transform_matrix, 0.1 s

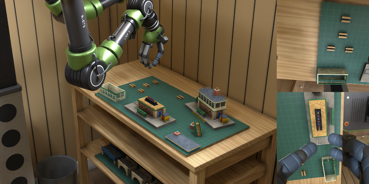R 473 -92 236, -8 1 -100, -100 -3 8, 16, tips 0 -17 145, 12 16 146, -12 16 147. L 644 208 212, 0 0 -100, 0 -100 0, 126, tips 0 75 145, 12 -73 147, -12 -73 147. Base. Camera -471 -1318 862, 53 73 -44, 81 -59 -1
right matrix: 0.030 -0.996 -0.081 0.473 -0.999 -0.031 0.013 -0.092 -0.016 0.080 -0.997 0.236; gripper: 0.016; thumb: 0.000 -0.017 0.145; index: 0.012 0.016 0.146; middle: -0.012 0.016 0.147
left matrix: 1.000 -0.002 0.000 0.644 -0.002 -1.000 0.001 0.208 0.000 -0.001 -1.000 0.212; gripper: 0.126; thumb: 0.000 0.075 0.145; index: 0.012 -0.073 0.147; middle: -0.012 -0.073 0.147
base: 0.000 0.000 0.000

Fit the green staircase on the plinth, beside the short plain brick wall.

right matrix: 0.028 -0.996 -0.081 0.473 -0.999 -0.029 0.014 -0.093 -0.016 0.081 -0.997 0.240; thumb: 0.000 -0.016 0.145; index: 0.012 0.015 0.146; middle: -0.012 0.017 0.147
left matrix: 1.000 -0.003 -0.001 0.643 -0.003 -1.000 0.002 0.207 -0.001 -0.002 -1.000 0.216; thumb: 0.000 0.074 0.145
